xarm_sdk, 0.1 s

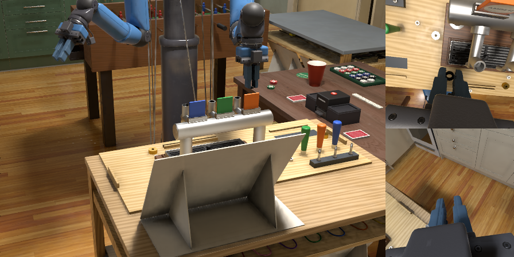R 392 -478 341, 62 -45 -64, -58 -81 0, 16. L 571 140 275, 12 0 -99, 15 -99 2, 14. Base. Camera 2126 -322 838, -90 15 -41, 17 99 1
right.set_servo_cartesian([391.5, -478.1, 341.3, 180.0, -50.1, -35.5])
right.set_gripper_position(141)
left.set_servo_cartesian([571.5, 139.7, 275.3, 179.1, -7.0, 8.8])
left.set_gripper_position(127)
base.move(0.0, 0.0, 0.0)

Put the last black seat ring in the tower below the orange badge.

right.set_servo_cartesian([391.7, -478.1, 341.3, 180.0, -50.1, -35.5])
left.set_servo_cartesian([588.0, 108.4, 268.3, 179.6, -3.0, 11.0])
left.set_gripper_position(0)
base.move(-0.1, 0.1, 0.0)
